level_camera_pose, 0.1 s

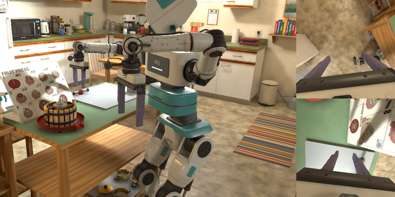R -431 516 1835, 0 100 0, -84 0 54, 58. L -51 386 984, 0 100 0, -52 0 85, 128. Base. Camera 630, 1 30 95, 100 -4 0
R392629709500600500416500554058 L487596496500600500448500585128 B500500500

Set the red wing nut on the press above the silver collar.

R391632722500600501417500556058
